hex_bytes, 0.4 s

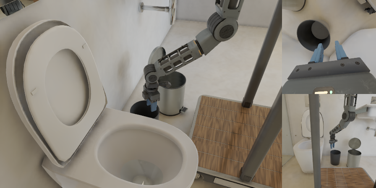R 15 825 839, -2 100 4, 42 5 -91, 40. Camera 1145, -3 66 75, 100 5 0

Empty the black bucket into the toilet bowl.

8018139C9800800800940
